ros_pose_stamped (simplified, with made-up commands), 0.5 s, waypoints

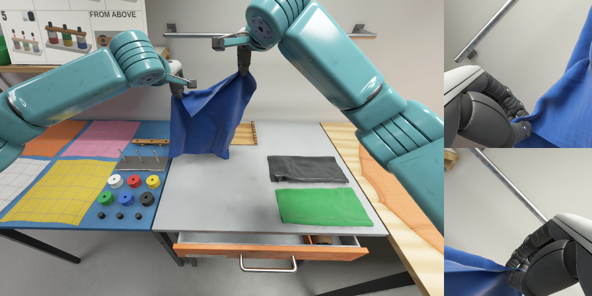R 658 -56 1113, 34 1 -94, 94 4 34, 0, tips 15 42 122, 20 55 124, 4 55 124. L 659 129 1043, 34 0 -94, -94 1 -34, 0, tips 16 -42 122, 20 -57 124, 4 -55 124. Base. Head 0 45. Camera 179 0 1292, 71 0 -71, 0 -100 0
right_pose: {position: {x: 0.6576, y: -0.0561, z: 1.1127}, orientation: {x: 0.681, y: 0.711, z: 0.123, w: 0.121}}
right_gripper: {position: 0.0000}
right_thumb: {thumb_x: 0.0149, thumb_y: 0.0423, thumb_z: 0.1221}
right_index: {index_x: 0.0203, index_y: 0.0550, index_z: 0.1241}
right_middle: {middle_x: 0.0038, middle_y: 0.0549, middle_z: 0.1237}
left_pose: {position: {x: 0.6593, y: 0.1287, z: 1.0428}, orientation: {x: -0.695, y: 0.698, z: -0.122, w: 0.124}}
left_gripper: {position: 0.0000}
left_thumb: {thumb_x: 0.0161, thumb_y: -0.0424, thumb_z: 0.1220}
left_index: {index_x: 0.0202, index_y: -0.0565, index_z: 0.1244}
left_middle: {middle_x: 0.0038, middle_y: -0.0549, middle_z: 0.1240}
base: {forward: 0.0000, left: 0.0000, turn_left: 0.000}
head: {pan: 0.001, tilt: 0.785}

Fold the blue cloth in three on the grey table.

right_pose: {position: {x: 0.6666, y: -0.0548, z: 1.1364}, orientation: {x: 0.697, y: 0.690, z: 0.136, w: 0.137}}
right_thumb: {thumb_x: 0.0169, thumb_y: 0.0511, thumb_z: 0.1186}
right_index: {index_x: 0.0200, index_y: 0.0471, index_z: 0.1212}
right_middle: {middle_x: 0.0039, middle_y: 0.0540, middle_z: 0.1234}
left_pose: {position: {x: 0.6689, y: 0.1347, z: 1.0647}, orientation: {x: -0.692, y: 0.696, z: -0.135, w: 0.137}}
left_gripper: {position: 0.0005}
left_thumb: {thumb_x: 0.0170, thumb_y: -0.0509, thumb_z: 0.1188}
left_index: {index_x: 0.0199, index_y: -0.0483, index_z: 0.1213}
left_middle: {middle_x: 0.0039, middle_y: -0.0531, middle_z: 0.1232}
base: {forward: -0.0003, left: -0.0002, turn_left: 0.000}
head: {pan: 0.003, tilt: 0.784}
